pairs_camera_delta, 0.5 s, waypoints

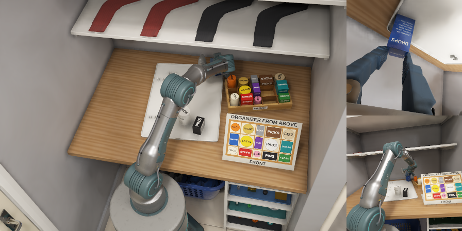R 206 -282 2010, -14 -19 97, -96 26 -9, 40. Base. Camera 1526, -9 -60 -79

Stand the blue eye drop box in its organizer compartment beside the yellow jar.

position x=-4 y=+3 z=-29 rotation rx=-0.6 ry=+0.3 rz=+1.2 grip=-4 | base forward=+0 left=+0 turn_left=+0.0
